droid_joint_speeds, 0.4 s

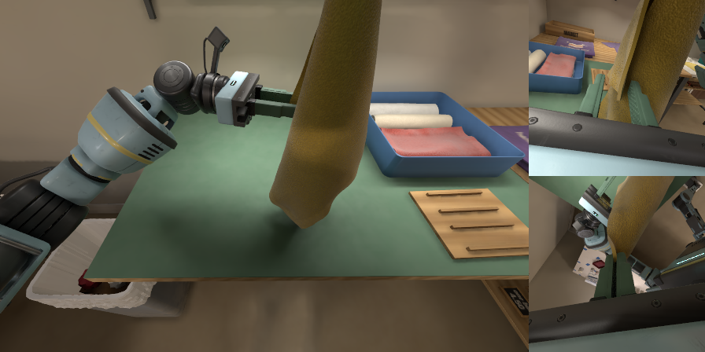R joints 163 23 -79 57 134 -105 101, 499 -101 485, 0 53 -85, -70 -60 -38, 2. L joints 100 22 -53 84 134 -56 -60, 543 -51 242, -20 -98 -4, -98 20 1, 32. Torso joints 315. Base. Head 0 48. Camera 221 0 414, 67 0 -74, 0 -100 0

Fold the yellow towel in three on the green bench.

[0.00, 0.00, 0.00, 0.00, 0.00, 0.00, 0.00, 0.99, 0.00, -0.03, -0.01, 0.00, -0.02, 0.02, 0.01, 0.71, 0.000, 0.000, 0.000, 0.000, 0.00, 0.00]
